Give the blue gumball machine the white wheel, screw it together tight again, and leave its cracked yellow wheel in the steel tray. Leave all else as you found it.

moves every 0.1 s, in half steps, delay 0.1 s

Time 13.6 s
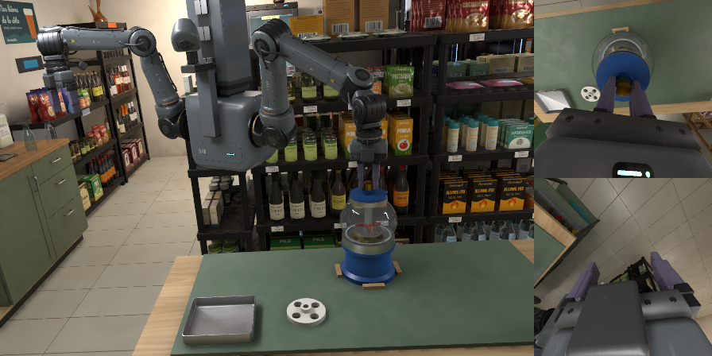C520 R329558592500600500414500552094e386507642 L564613513500600500597500477027e505512561

hold
hold
hold
hold
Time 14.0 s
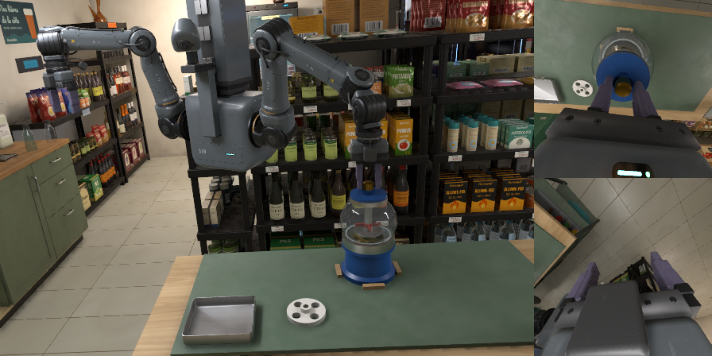C520 R329558592500600500414500552094e386507642 L564613513500600500599500487037e506512562

hold
L500500500500546500500
L500500500500592500500
L500500500500608500500
L501500499500610500500
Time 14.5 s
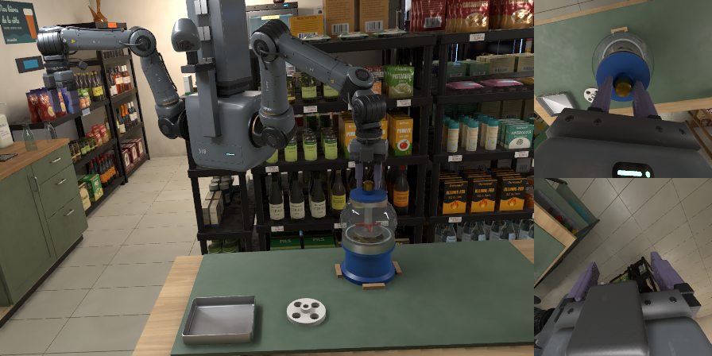C520 R329558592500600500414500552094e386507642 L564613513500600500584500445037e502514557

L501500499500610500500
L500500500500610500500
L500500500500610500500
L500500500500610500500
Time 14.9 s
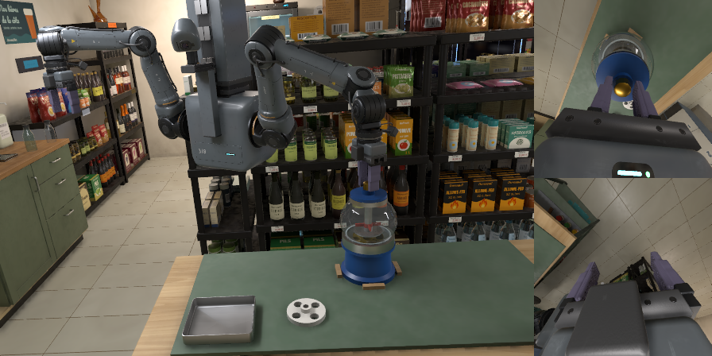C520 R329558592500600500414500552094e386507642 L564613513500600500525500403037e499517552

L500502500500608500500e491516478
L500502500500608500500
L501500501501610501500
L500500500501610501500
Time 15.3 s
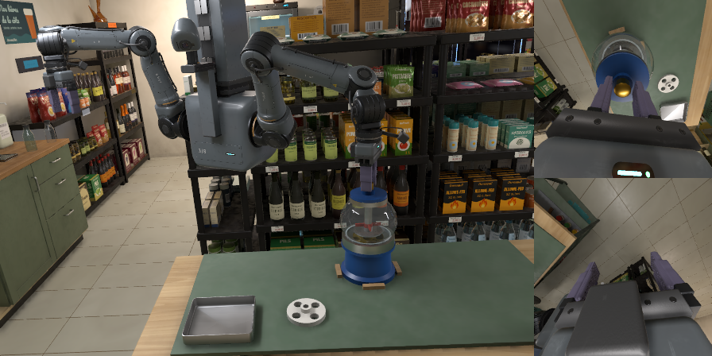C520 R329558592500600500414500552094e387507641 L564613513501600499446500416037e496521547

L500500500500610500500
L500500500500610500500
L500500500500610500500e497518483
L500500500500608500500
